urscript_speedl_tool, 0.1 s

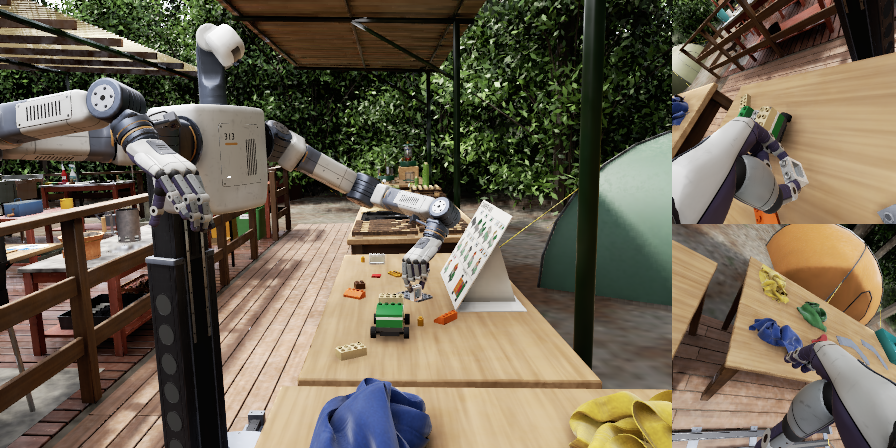R -260 112 830, 0 100 0, 88 0 -48, 96, tips 15 -12 123, 21 106 124, 4 106 125, -13 107 122, -28 104 102. L 206 391 1375, 0 100 0, 79 0 61, 15, tips 15 -26 124, 15 -67 125, 7 -44 65, -10 -41 58, -21 -39 53. Base. Camera 468, -1 15 99, 100 4 0

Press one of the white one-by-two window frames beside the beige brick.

speedl(in_tool([0.000, 0.000, 0.000, 0.00, 0.00, 0.00]), a=5) # right
rq_move(0) # right
set_thumb([0.000, 0.000, 0.000]) # right
set_index([0.000, 0.000, 0.000]) # right
set_middle([0.000, 0.000, 0.000]) # right
set_ring([0.000, 0.000, 0.000]) # right
set_little([0.000, 0.000, 0.000]) # right
speedl(in_tool([0.000, 0.001, -0.056, 0.00, 0.00, 0.00]), a=5) # left
rq_move(254) # left
set_thumb([0.000, 0.000, 0.000]) # left
set_index([0.000, 0.000, 0.000]) # left
set_middle([0.000, 0.000, 0.000]) # left
set_ring([0.000, 0.000, 0.000]) # left
set_little([0.000, 0.000, 0.000]) # left
set_base([0.000, 0.000, 0.00])
